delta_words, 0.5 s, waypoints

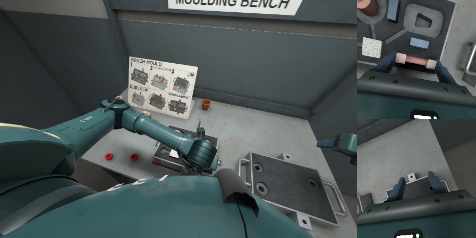R 502 368 203, 26 82 51, 89 0 -45, 58. L 82 499 220, 10 94 32, 95 1 -32, 93. Base. Camera 582, 0 74 67, 100 0 0

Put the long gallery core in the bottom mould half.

L down 3 tipaway 0 close 9 B500500500
